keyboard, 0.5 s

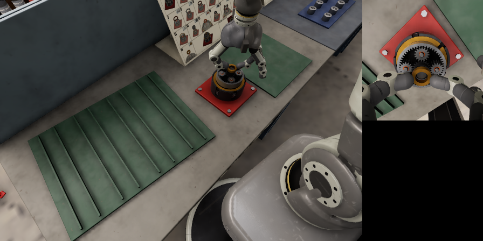R 162 538 518, 0 100 0, 100 0 0, 23, tips 0 -25 159, 30 95 176, 0 21 161, -30 96 176. Base. Camera 670, -2 86 50, 100 2 0

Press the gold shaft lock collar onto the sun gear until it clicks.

> f14 x15 index 0 0 1
